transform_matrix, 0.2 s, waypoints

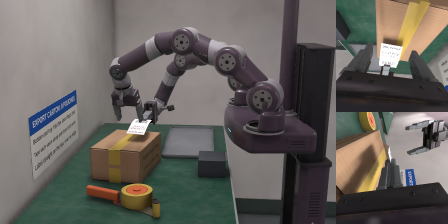R 471 -262 203, 28 95 -11, 3 11 99, 0. L 517 -100 255, -12 -40 -91, 96 -28 0, 79. Base. Camera 382 1504 658, -1 -97 -23, -100 1 0
right matrix: -0.960 0.029 0.279 0.471 0.281 0.110 0.953 -0.262 -0.003 0.994 -0.113 0.203; gripper: 0.000
left matrix: 0.257 0.959 -0.120 0.517 0.871 -0.284 -0.401 -0.100 -0.418 -0.002 -0.908 0.255; gripper: 0.079
base: 0.000 0.000 0.000

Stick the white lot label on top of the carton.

right matrix: -0.960 0.029 0.279 0.468 0.281 0.109 0.954 -0.262 -0.002 0.994 -0.113 0.183
left matrix: 0.260 0.959 -0.118 0.509 0.872 -0.285 -0.398 -0.124 -0.415 0.001 -0.910 0.234; gripper: 0.058
base: 0.001 -0.001 0.000
